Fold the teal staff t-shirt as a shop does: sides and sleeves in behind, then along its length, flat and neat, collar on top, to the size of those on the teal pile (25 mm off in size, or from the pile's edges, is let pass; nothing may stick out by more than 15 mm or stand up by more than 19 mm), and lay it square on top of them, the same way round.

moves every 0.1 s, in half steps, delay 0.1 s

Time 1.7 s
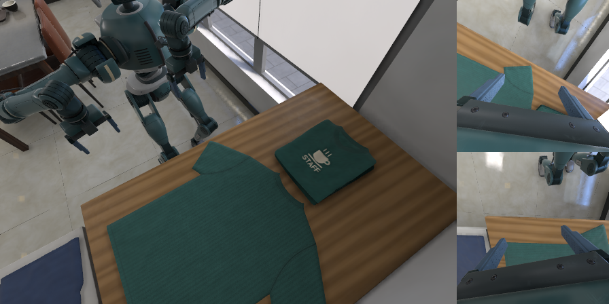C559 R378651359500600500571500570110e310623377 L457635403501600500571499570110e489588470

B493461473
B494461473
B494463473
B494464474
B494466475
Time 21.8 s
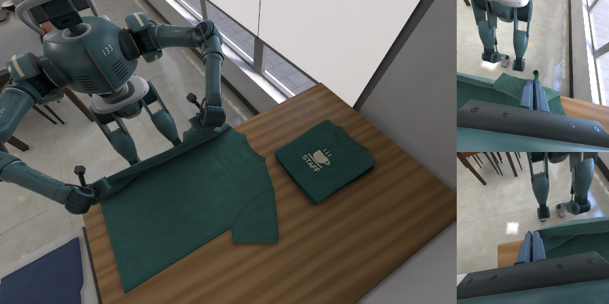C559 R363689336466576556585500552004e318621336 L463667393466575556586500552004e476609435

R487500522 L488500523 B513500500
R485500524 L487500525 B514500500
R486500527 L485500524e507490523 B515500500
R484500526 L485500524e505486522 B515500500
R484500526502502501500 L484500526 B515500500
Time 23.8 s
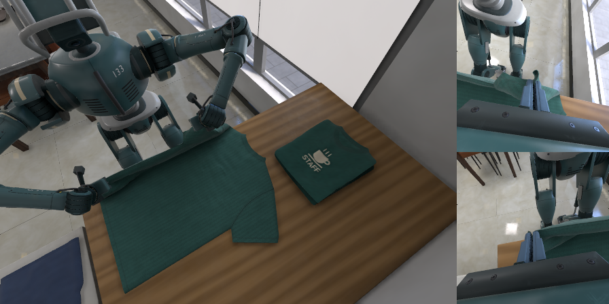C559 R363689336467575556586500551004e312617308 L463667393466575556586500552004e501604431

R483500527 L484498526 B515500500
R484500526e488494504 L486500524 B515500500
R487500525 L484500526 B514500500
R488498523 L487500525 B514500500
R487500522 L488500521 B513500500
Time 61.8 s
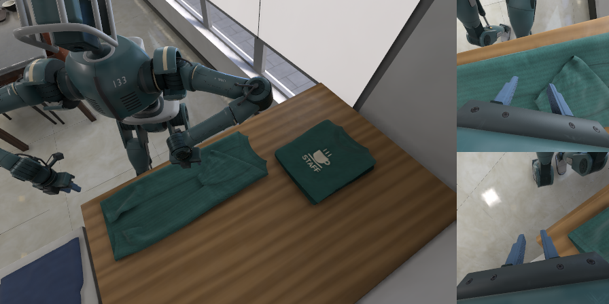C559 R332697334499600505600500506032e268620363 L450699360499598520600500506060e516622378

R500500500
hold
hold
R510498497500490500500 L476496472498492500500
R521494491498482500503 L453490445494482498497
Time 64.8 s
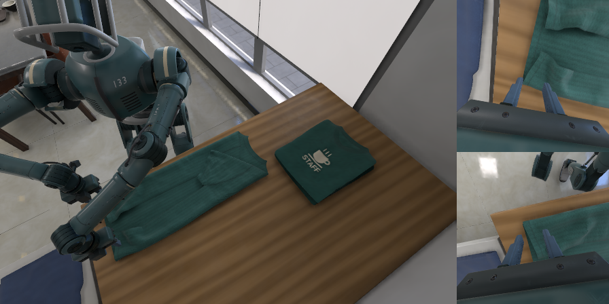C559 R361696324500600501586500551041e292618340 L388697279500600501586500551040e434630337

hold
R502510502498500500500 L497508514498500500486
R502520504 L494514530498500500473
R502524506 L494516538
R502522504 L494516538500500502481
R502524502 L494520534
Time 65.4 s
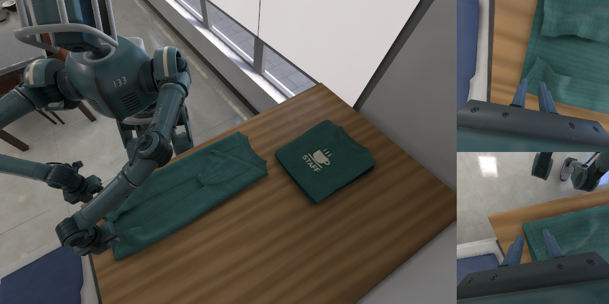C559 R361699324500600500586500551041e292619340 L387699283500600499586500551022e439629336

R502526502 L492526530500500500491
R500528502 L492532526
R498528500 L493532520
R500518500 L497520512
hold
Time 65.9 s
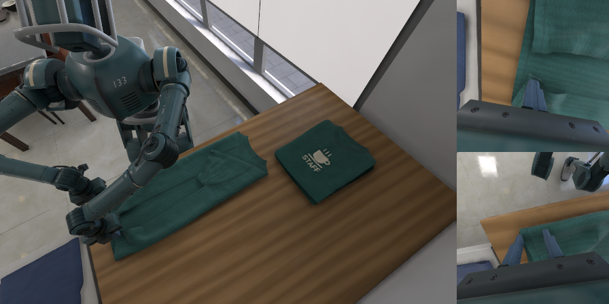C559 R361707325500600500586500551041e293623339 L385707291500600499586501551000e442631336

L500500500
hold
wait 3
R500502500
R500506500
R500508500
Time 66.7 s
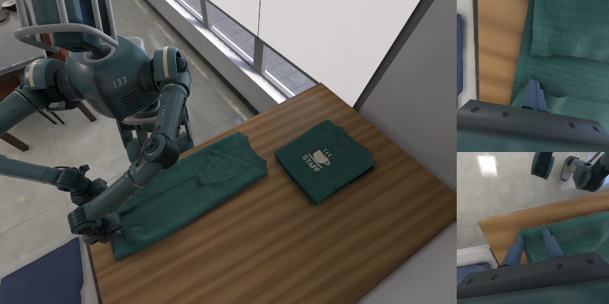C559 R362708325500600500586500551041e294624339 L385708292500600499586500551000e442632336

R500506500
R500506500
R500506500
R500506500
hold
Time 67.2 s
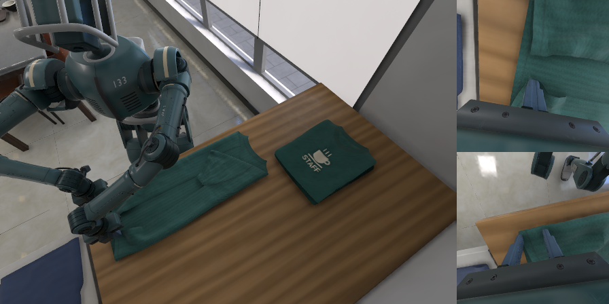C559 R362709325500600500586500551041e294625338 L385708292500600499586501551000e442632336

R498506500
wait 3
L500502500
L500506500
L500508498
L500506498
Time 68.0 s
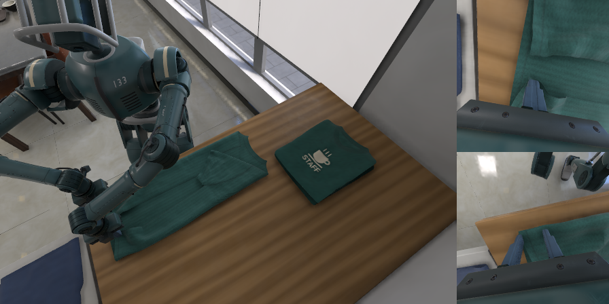C559 R362710325500600500586500551041e294625338 L385708292500600499586501551000e442632336

L500506500502500500500
L500506500
L500506500
L500506500
L500508500
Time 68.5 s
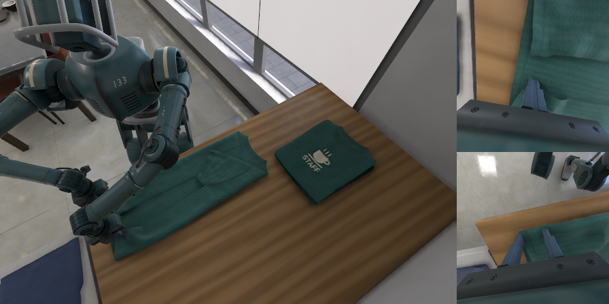C559 R362710325500600500586500551041e294625338 L385710292500600500586500551000e442633336

L500508500
L500500500
hold
hold
hold
hold
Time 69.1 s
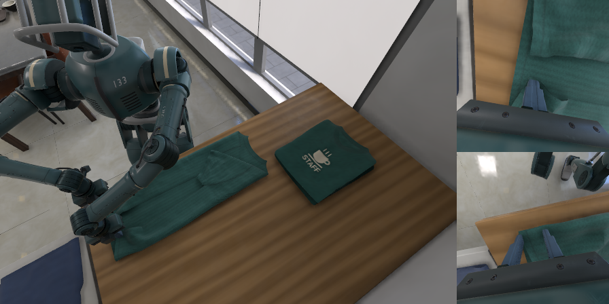C559 R362710325500600500586500551041e294625338 L385710292500600500586500551000e442634336

hold
L499502492
L497502488
L495502486
L495500484500498500500
L493502484
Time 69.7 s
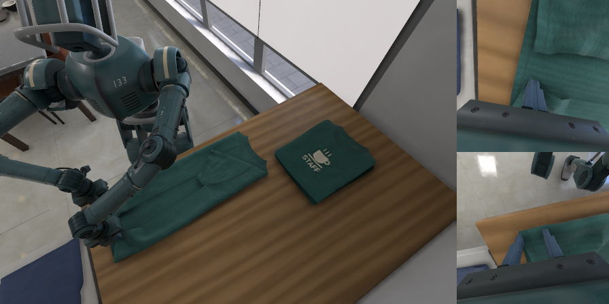C559 R362710325500600500586500551041e294625338 L384710290500600500586500551000e440634336

L493502486
L495502486
L495502486
L495502484
L495502486
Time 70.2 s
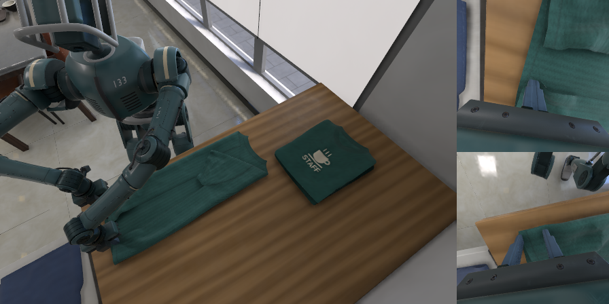C559 R362710325500600500586500551041e294625338 L383710286500600500586500552000e435636337

L497502490
hold
hold
hold
L500486496500500498510
L502470494500502498516
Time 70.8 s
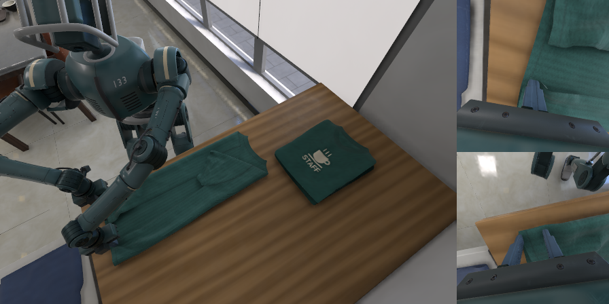C559 R362710325500600500586500551041e294625338 L382710284500600500586500552000e432637338

L509468489
L517474483498500500517
L522480477
L524484475500500500515
L526494474
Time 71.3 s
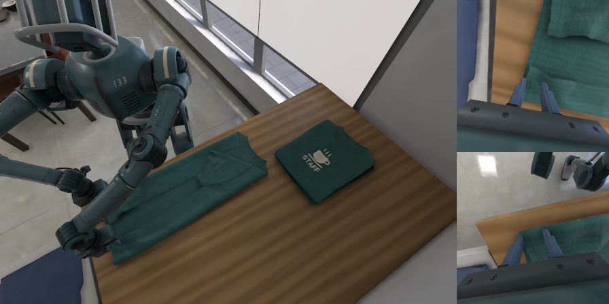C559 R362710325500600500586500551041e294625338 L386703281501600499586500551030e433633337

L526502476
L515504485
hold
hold
hold
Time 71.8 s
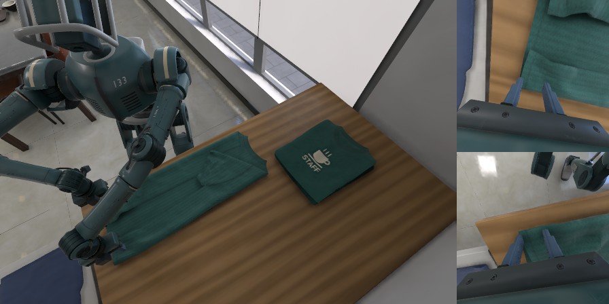C559 R362710325500600500586500551041e294625338 L390702276500600500586500551039e431634337

L502514496494500498500
L503526492488500493500
L503530492486500493500
L498528494488500493500
L500518496492500495500
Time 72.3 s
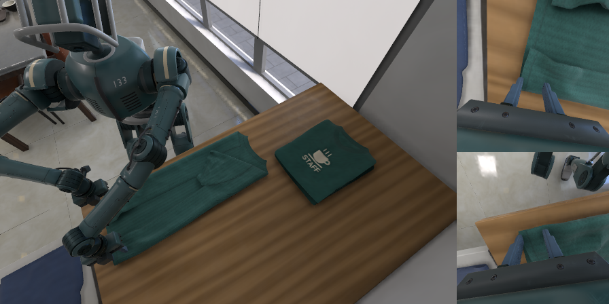C559 R362710325500600500586500551041e294625338 L391706275504600493586500551039e432635337

hold
hold
hold
L500502500
L500504500
R500506500 L500506498
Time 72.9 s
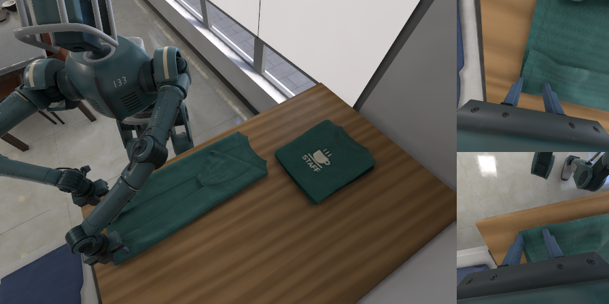C559 R362710325500600500586500551041e294625338 L391709274506599490586500551039e432636337

L500508498
L500508500
L500508500
L500508498
hold
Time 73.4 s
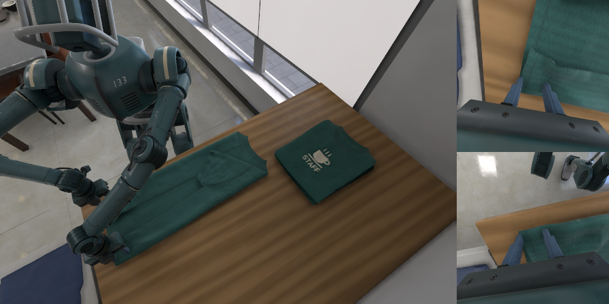C559 R362710325500600499586500551041e294625338 L391710274506599490586500551039e432637338

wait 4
R500506502500500500495 L502508500500500500495
R502506502 L504508500
R504506502500500500490 L506506502500500500490
R504506502 L506508502
R504506504502500500494 L504508502500500500496
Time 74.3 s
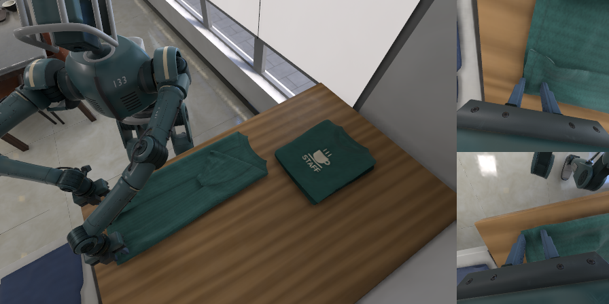C559 R362710325500600499586500551032e294625338 L391710274506599490586500551031e433637337

R504506504 L506506502
R504506502500500500495 L506508502500500500494
R506506504 L508508503
R504506504500500500494 L506508502502500498494
R504506504 L506508502
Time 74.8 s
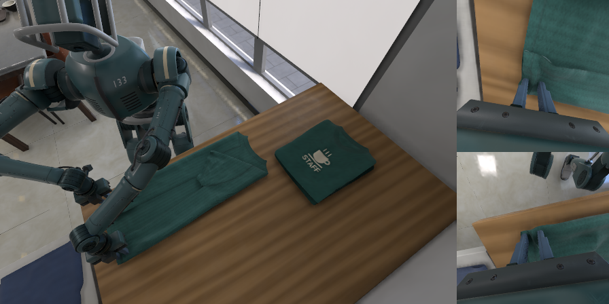C559 R363710326500600499586501551020e295625338 L392710275505599489586501551020e435636337

R504506502502500500495 L506508504500500500495
R506506502 L508508505
R504506502500500500497 L508508505500500500496
R504506504 L508508503
R504506504 L506508502
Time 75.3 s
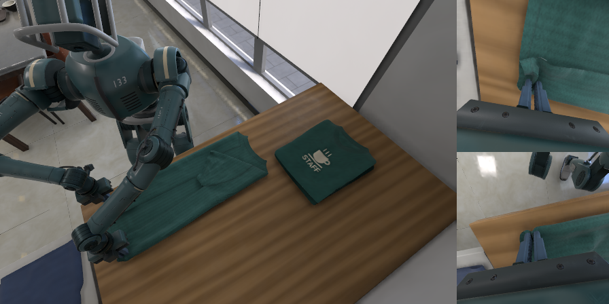C559 R364710326500600499586500551006e296625337 L394710276506599489586501551006e437635336

R506506504 L506508502
R504506504502500500495 L506508502
L506508502
hold
hold
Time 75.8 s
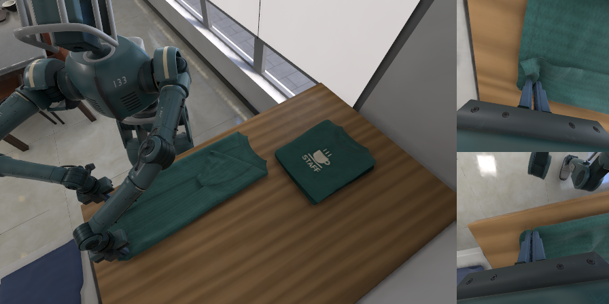C559 R365710327500600499586500551003e297625337 L394710276505599489586501551006e439635336

hold
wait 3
R504488504502498502500 L508490503504498498500
R508468507 L514472505504498500500
R514456507500500504500 L516458505502500504495
R515456509497500508500 L515454509499502508500
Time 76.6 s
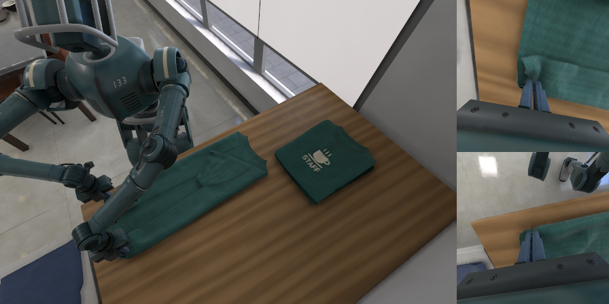C559 R366706328499600500586501551003e297624337 L396706277505599491586501552005e441633336

R515456509495500510500 L515454509499502512500
R515458509493500510500 L515458509499500512500
R517460509495500508500 L517458509497500510500
R519460511495500508500 L519460511497500510500
R521462511495500510500 L523460512499500510500
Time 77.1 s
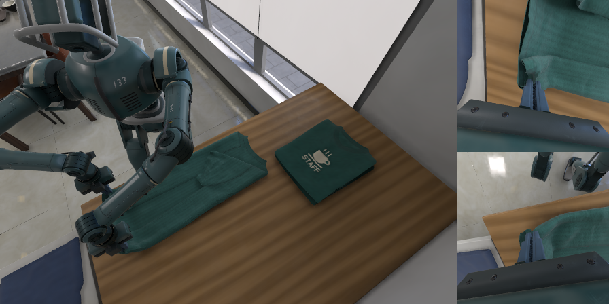C559 R371694330491599495585510551003e303617335 L400694279496599489586510551003e454625336

R523464514495500510500 L523462512499502510500
R523464512495500508500 L523464514497502510500
R525462514495500508500 L523464514497500510500
R525464514495500508500e542470497 L525462514497500510500
R525466514495500508500e542468499 L527466514499500510500
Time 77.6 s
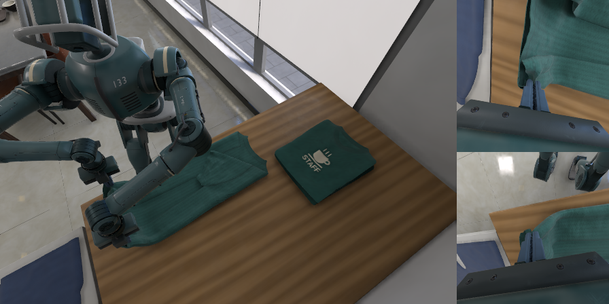C559 R377684334483598491584519550003e313610333 L406684283486598487584519550003e468620339

R527468514495500508500 L529468514497500510500
R529470516495500508500 L529470516497500508500
R531472518495500508500 L531470518497500508500
R531472518495500508500 L531472518497500510500
R531472518495500508500 L531472516497500510500
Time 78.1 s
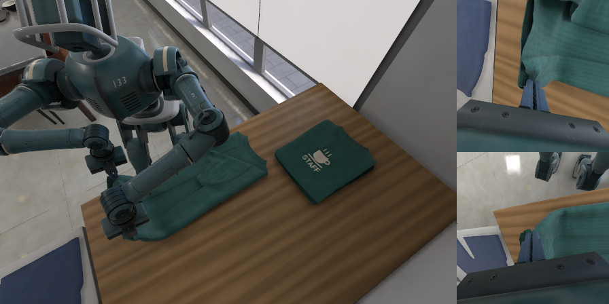C559 R385675339476596487583527549003e325603332 L414676288478596485583527550003e481617345

R529474516495500508500 L529474516499500508500
R517484509 L519484509
L506494502500502502500
R500500500
hold
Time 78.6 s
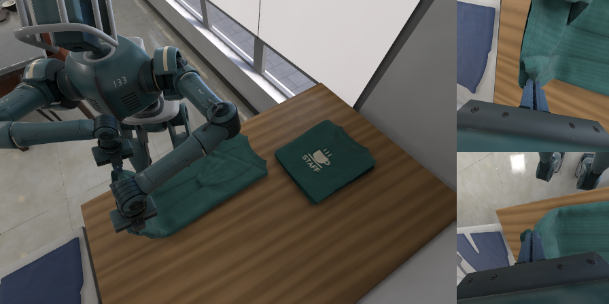C559 R390671341472595484581532549003e334599333 L419671290473595484582531549003e489616349

hold
hold
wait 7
B499501500
B498505500
B496510500
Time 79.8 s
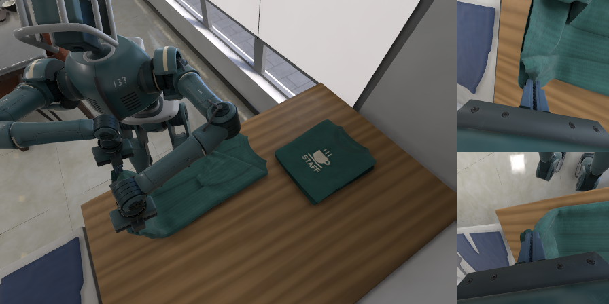C559 R390671341472595484581532549003e334599334 L419671290473595484582531549003e489616349

B493514500
B491518500
B489522500
R500500500 B487525500
B486528500
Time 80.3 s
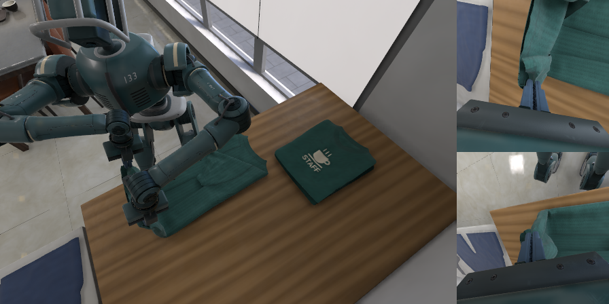C559 R399671346473595484581532549003e342599338 L428671295473595484582531549003e497616354

B485532500
B484534500
R502500500500500502500 B483535500
L500500502 B482536500
B481538500
